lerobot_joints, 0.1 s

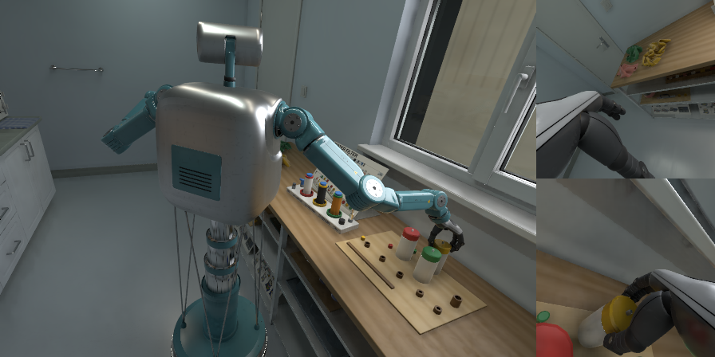R joints -12 52 38 58 30 -53 34, 231 -804 122, 0 0 -100, 28 -96 0, 56, tips 15 10 124, 24 82 125, 6 81 126. L joints -22 47 46 124 62 -83 1, 329 482 281, 0 0 -100, -100 0 0, 96, tips 15 12 123, 21 -106 124, 4 -106 125. Torso joints 429. Base. Camera -800 -471 741, 85 31 -43, 38 -92 8
{"right_j1.pos": -11.8, "right_j2.pos": 52.3, "right_j3.pos": 37.7, "right_j4.pos": 58.3, "right_j5.pos": 30.2, "right_j6.pos": -52.8, "right_j7.pos": 33.8, "right_grip.pos": 58, "right_thumb_x.pos": 15.5, "right_thumb_y.pos": 10.3, "right_thumb_z.pos": 124.3, "right_index_x.pos": 23.7, "right_index_y.pos": 81.8, "right_index_z.pos": 125.0, "right_middle_x.pos": 6.2, "right_middle_y.pos": 80.8, "right_middle_z.pos": 125.5, "left_j1.pos": -21.9, "left_j2.pos": 47.2, "left_j3.pos": 45.8, "left_j4.pos": 124.5, "left_j5.pos": 61.6, "left_j6.pos": -83.2, "left_j7.pos": 0.8, "left_grip.pos": 100, "left_thumb_x.pos": 15.1, "left_thumb_y.pos": 12.0, "left_thumb_z.pos": 123.1, "left_index_x.pos": 21.2, "left_index_y.pos": -105.6, "left_index_z.pos": 124.2, "left_middle_x.pos": 4.1, "left_middle_y.pos": -106.2, "left_middle_z.pos": 125.3, "t1.pos": 428.6, "forward.pos": 0.0, "left.pos": 0.0, "turn_left.pos": 0.0}

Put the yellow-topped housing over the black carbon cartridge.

{"right_j1.pos": -12.6, "right_j2.pos": 52.5, "right_j3.pos": 38.5, "right_j4.pos": 59.5, "right_j5.pos": 30.4, "right_j6.pos": -53.9, "right_j7.pos": 34.0, "right_grip.pos": 41, "right_thumb_x.pos": 15.5, "right_thumb_y.pos": 26.3, "right_thumb_z.pos": 123.3, "right_index_x.pos": 22.7, "right_index_y.pos": 72.8, "right_index_z.pos": 125.0, "right_middle_x.pos": 6.2, "right_middle_y.pos": 74.8, "right_middle_z.pos": 124.5, "left_j1.pos": -21.9, "left_j2.pos": 47.2, "left_j3.pos": 45.8, "left_j4.pos": 124.5, "left_j5.pos": 61.6, "left_j6.pos": -83.2, "left_j7.pos": 0.7, "left_grip.pos": 100, "left_thumb_x.pos": 15.1, "left_thumb_y.pos": 12.0, "left_thumb_z.pos": 123.1, "left_index_x.pos": 21.2, "left_index_y.pos": -105.6, "left_index_z.pos": 124.2, "left_middle_x.pos": 4.1, "left_middle_y.pos": -106.2, "left_middle_z.pos": 125.3, "t1.pos": 428.6, "forward.pos": -0.1, "left.pos": -0.1, "turn_left.pos": 0.0}
